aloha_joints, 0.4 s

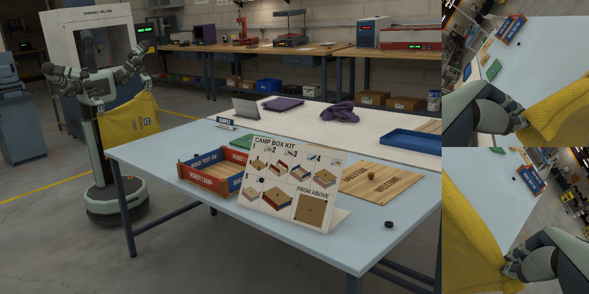R joints 140 36 48 118 55 6 -14, 510 -186 1008, 0 -1 -100, 100 -1 0, 0, tips 12 31 106, 19 42 105, 3 41 105, -11 38 102. L joints 148 32 53 111 60 -8 -15, 511 167 1092, -1 0 -100, -100 1 1, 0, tips 12 -32 106, 17 -43 106, 4 -43 106, -10 -38 103. Torso joints 706. Base. Camera 2955 -1188 1613, -73 59 -34, 65 75 -10
[2.582, 0.565, 0.923, 1.939, 1.050, -0.137, -0.268, 0.00, 0.012, -0.032, 0.106, 0.017, -0.043, 0.106, 0.004, -0.043, 0.106, -0.010, -0.038, 0.103, 2.439, 0.631, 0.835, 2.061, 0.960, 0.112, -0.241, 0.00, 0.012, 0.031, 0.106, 0.019, 0.042, 0.105, 0.003, 0.041, 0.105, -0.011, 0.038, 0.102, 0.706, 0.000, 0.000, 0.000]

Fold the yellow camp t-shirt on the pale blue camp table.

[2.578, 0.568, 0.920, 1.945, 1.046, -0.130, -0.266, 0.00, 0.015, -0.058, 0.094, 0.016, -0.027, 0.099, 0.004, -0.035, 0.102, -0.010, -0.039, 0.102, 2.433, 0.632, 0.832, 2.062, 0.954, 0.118, -0.244, 0.00, 0.016, 0.058, 0.094, 0.017, 0.028, 0.099, 0.004, 0.035, 0.102, -0.010, 0.039, 0.102, 0.706, 0.000, 0.000, 0.000]
